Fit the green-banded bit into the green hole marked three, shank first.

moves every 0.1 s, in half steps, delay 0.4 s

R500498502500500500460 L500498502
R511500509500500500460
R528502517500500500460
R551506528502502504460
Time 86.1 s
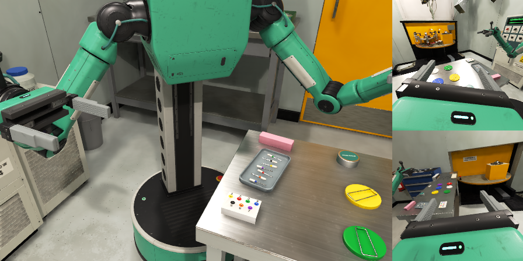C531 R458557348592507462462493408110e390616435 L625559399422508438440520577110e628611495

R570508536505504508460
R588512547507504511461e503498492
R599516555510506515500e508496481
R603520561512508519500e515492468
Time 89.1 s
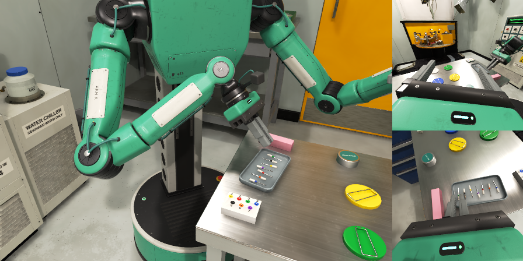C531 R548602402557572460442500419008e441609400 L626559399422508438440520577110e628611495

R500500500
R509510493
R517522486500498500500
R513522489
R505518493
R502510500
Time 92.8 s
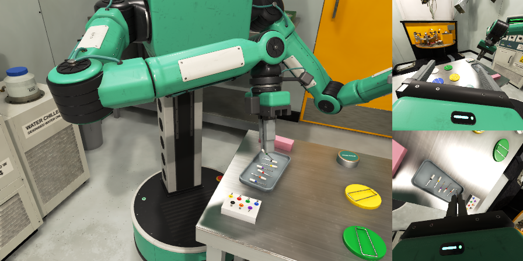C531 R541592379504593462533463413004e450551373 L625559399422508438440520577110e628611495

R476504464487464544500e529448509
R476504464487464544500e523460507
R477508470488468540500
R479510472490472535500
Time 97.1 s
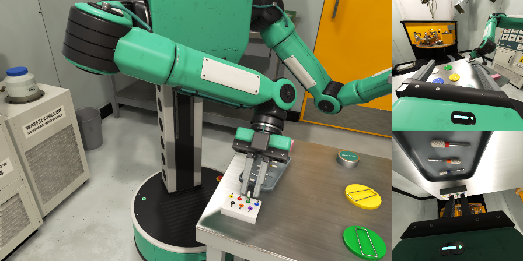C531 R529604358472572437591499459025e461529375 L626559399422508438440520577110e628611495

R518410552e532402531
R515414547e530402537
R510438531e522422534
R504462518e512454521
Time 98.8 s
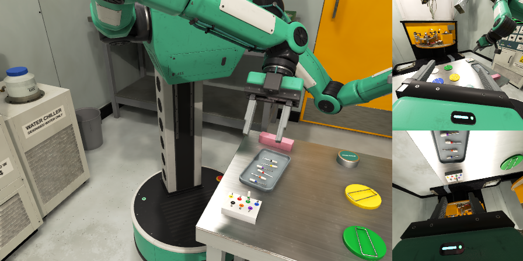C531 R536578373472572437591499459055e469502384 L625559399422508438440520577110e628611496

done
